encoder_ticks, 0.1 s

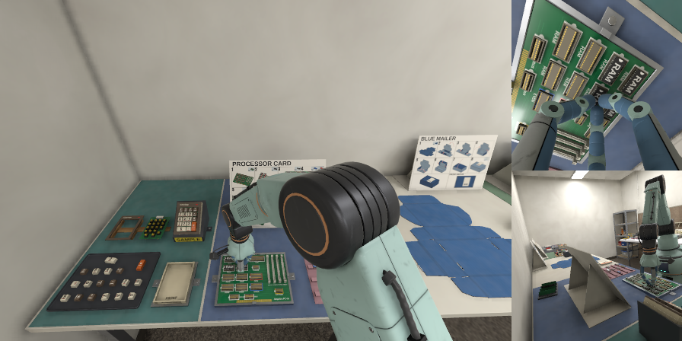R joints -28 33 98 -6 42 33, 436 243 40, -1 0 -100, 100 -2 -1, 6, tips 0 -11 147, 10 6 147, -9 5 147. Torso joints 246. Base. Camera 63 207 690, 83 -3 -56, -4 -100 0
1732,2420,3161,1980,2525,2422,6,0,-11,147,10,6,147,-9,5,147,246,0,0,2048

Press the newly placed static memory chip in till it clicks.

1732,2420,3161,1980,2525,2421,0,0,-6,147,5,3,146,-4,2,146,246,0,0,2048
